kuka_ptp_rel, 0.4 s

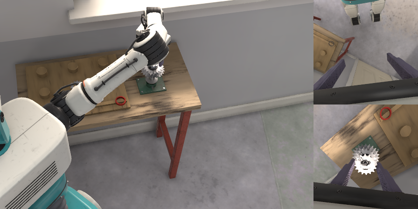R joints 39 131 -80 85 -57 59 -148, 98 -748 171, 2 -12 -99, 99 13 0, 66. L joints 141 3 -106 79 -38 91 -111, 371 -37 394, 0 0 -100, 0 100 0, 128. Torso joints 331. Camera -546 210 1403, 32 -51 -80, -79 -61 7

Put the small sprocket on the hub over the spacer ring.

R: PTP_REL {A1 0.62, A2 -0.81, A3 -1.58, A4 -0.10, A5 -0.07, A6 -1.30, A7 -0.14}
R: GRIP(53.6)
